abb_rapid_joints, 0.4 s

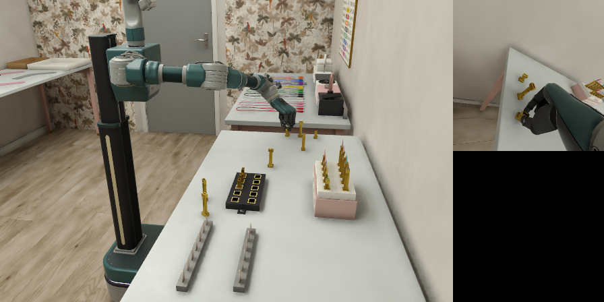R joints 87 -1 -105 61 53 -78 99, 676 87 38, 6 -4 -100, 89 -44 7, 0, tips 15 35 125, 16 56 126, 7 44 74, -10 40 66, -21 39 59. Torso joints 667. Base. Camera 687 -1475 579, -17 91 -39, 98 17 -2
MoveAbsJ [87.4,-1.4,-105.4,61.1,53.0,-78.2,98.5], vmax, fine, tool0;
g_MoveTo 0.0;
Set_thumb [14.9,35.0,124.6];
Set_index [16.0,55.7,125.8];
Set_middle [6.5,43.7,73.9];
Set_ring [-9.7,40.1,65.6];
Set_little [-21.5,39.4,59.2];
Set_torso [666.5];
Set_base [0.0,0.0,0.0];

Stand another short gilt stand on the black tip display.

MoveAbsJ [88.1,-0.6,-105.1,62.4,53.2,-78.8,98.5], vmax, fine, tool0;
Set_thumb [15.1,38.4,124.0];
Set_index [16.3,51.1,124.7];
Set_middle [6.5,43.7,71.5];
Set_ring [-10.2,41.0,62.8];
Set_little [-21.5,39.4,57.3];
